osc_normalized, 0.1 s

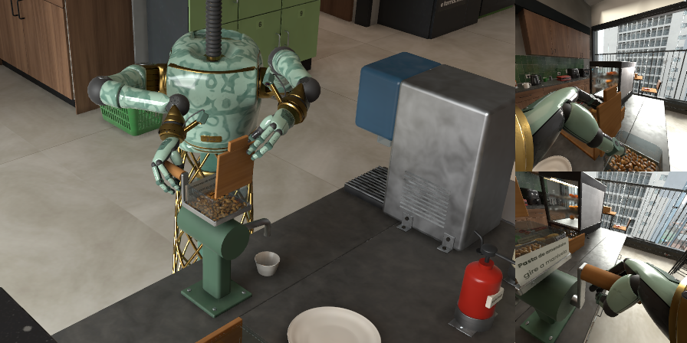R 519 -51 234, 40 40 -82, 71 -70 0, 0, tips 7 35 98, 21 41 105, 7 50 107. L 613 116 390, 29 -74 -61, -95 -17 -25, 74, tips 13 5 104, 17 -80 107, 4 -84 106. Camera 1957 134 1083, -87 0 -49, -2 100 3

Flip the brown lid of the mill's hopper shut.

[0.000, 0.000, 0.000, 0.000, 0.000, 0.000, 0.09, 0.006, -0.059, 0.009, -0.002, 0.071, 0.000, -0.005, 0.044, -0.002, -0.053, -0.060, -0.011, -0.015, -0.004, -0.040, -0.86, 0.000, 0.000, 0.000, 0.000, 0.000, 0.000, 0.000, 0.000, 0.000]
